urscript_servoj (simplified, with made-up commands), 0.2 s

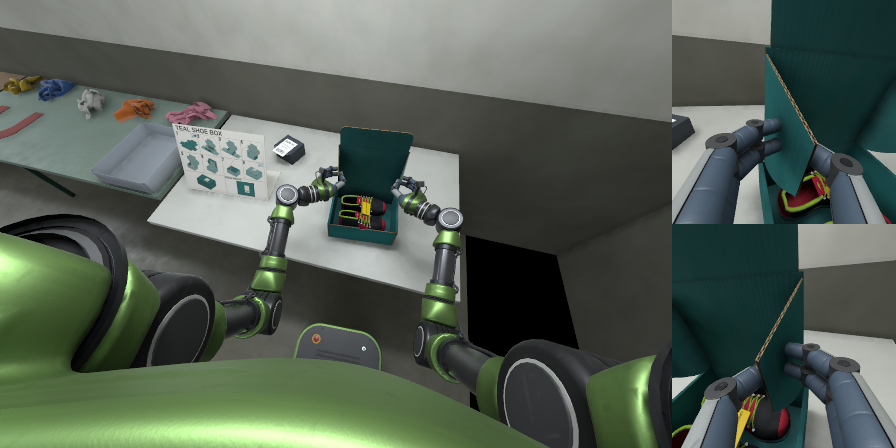R joints 6 6 96 74 -68 25, 682 -126 1032, 92 31 -23, 32 -95 0, 0, tips 0 -9 145, 12 9 146, -12 6 145. L joints 3 6 96 73 -65 26, 683 112 1031, 93 -30 -23, -31 -95 0, 0, tips 0 8 144, 12 -11 146, -12 -8 145. Torso joints 679. Base. Camera 100 13 1668, 49 9 -87, 18 -98 0
right: servoj([0.1007, 0.1017, 1.6719, 1.2926, -1.1923, 0.4426])
right: rq_move(255)
right: set_thumb([0.000, -0.009, 0.145])
right: set_index([0.012, 0.009, 0.146])
right: set_middle([-0.012, 0.006, 0.145])
left: servoj([0.0609, 0.0961, 1.6750, 1.2824, -1.1428, 0.4569])
left: rq_move(254)
left: set_thumb([0.000, 0.008, 0.144])
left: set_index([0.012, -0.011, 0.146])
left: set_middle([-0.012, -0.008, 0.145])
set_torso([0.679])
set_base([0.000, 0.000, 0.0000])

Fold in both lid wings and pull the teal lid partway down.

right: servoj([0.1248, 0.0457, 1.6718, 1.3391, -1.2297, 0.3534])
right: set_thumb([0.000, 0.013, 0.131])
right: set_index([0.012, -0.015, 0.134])
right: set_middle([-0.012, -0.007, 0.139])
left: servoj([0.0666, 0.0305, 1.6910, 1.3175, -1.1433, 0.3888])
left: rq_move(255)
left: set_thumb([0.000, -0.013, 0.131])
left: set_index([0.012, 0.014, 0.133])
left: set_middle([-0.012, 0.001, 0.141])
set_base([0.000, 0.000, -0.0001])
